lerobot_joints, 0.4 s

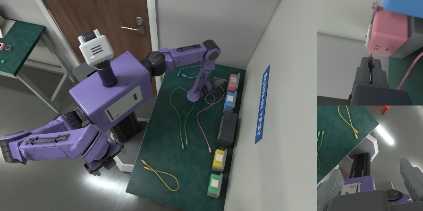R joints 163 35 61 84 29 -153 110, 377 -194 630, 0 0 -100, 0 -100 0, 94. L joints 94 69 8 111 -45 142 -153, 256 616 93, 21 98 -2, 1 -2 -100, 7. Torso joints 824. Base. Camera 625 -149 1381, -35 25 -90, 65 76 -5
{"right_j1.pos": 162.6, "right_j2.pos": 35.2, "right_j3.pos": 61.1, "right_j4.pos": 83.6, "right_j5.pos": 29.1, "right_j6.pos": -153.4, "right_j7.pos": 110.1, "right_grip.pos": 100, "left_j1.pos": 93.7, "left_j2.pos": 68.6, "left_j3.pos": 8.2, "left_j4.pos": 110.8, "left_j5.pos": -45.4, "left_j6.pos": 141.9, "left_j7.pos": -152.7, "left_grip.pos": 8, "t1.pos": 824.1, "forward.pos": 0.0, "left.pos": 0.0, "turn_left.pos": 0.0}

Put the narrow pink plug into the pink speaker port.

{"right_j1.pos": 162.6, "right_j2.pos": 35.1, "right_j3.pos": 61.0, "right_j4.pos": 83.5, "right_j5.pos": 29.2, "right_j6.pos": -153.5, "right_j7.pos": 110.1, "right_grip.pos": 100, "left_j1.pos": 93.1, "left_j2.pos": 67.5, "left_j3.pos": 8.3, "left_j4.pos": 109.6, "left_j5.pos": -43.3, "left_j6.pos": 142.4, "left_j7.pos": -152.5, "left_grip.pos": 0, "t1.pos": 823.7, "forward.pos": 0.1, "left.pos": 0.0, "turn_left.pos": 0.0}
